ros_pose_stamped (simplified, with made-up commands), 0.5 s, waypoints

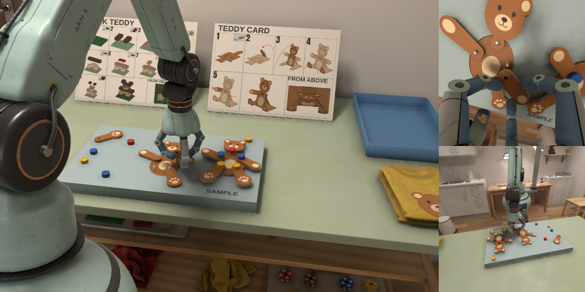R 415 -149 61, 0 1 -100, -19 -98 -1, 35, tips 0 -25 132, 22 12 132, -22 12 132. Base. Camera -500 -330 657, 86 8 -51, 10 -99 1
pose: {position: {x: 0.4147, y: -0.1494, z: 0.0614}, orientation: {x: -0.995, y: 0.095, z: -0.002, w: 0.003}}
gripper: {position: 0.0347}
thumb: {thumb_x: 0.0000, thumb_y: -0.0252, thumb_z: 0.1320}
index: {index_x: 0.0223, index_y: 0.0124, index_z: 0.1325}
middle: {middle_x: -0.0224, middle_y: 0.0120, middle_z: 0.1319}
base: {forward: 0.0000, left: 0.0000, turn_left: 0.000}

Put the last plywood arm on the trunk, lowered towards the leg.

pose: {position: {x: 0.4134, y: -0.1501, z: 0.0544}, orientation: {x: -0.995, y: 0.103, z: -0.002, w: 0.003}}
gripper: {position: 0.0310}
thumb: {thumb_x: 0.0000, thumb_y: -0.0246, thumb_z: 0.1318}
index: {index_x: 0.0195, index_y: 0.0118, index_z: 0.1317}
middle: {middle_x: -0.0203, middle_y: 0.0121, middle_z: 0.1310}
base: {forward: -0.0001, left: 0.0002, turn_left: 0.000}
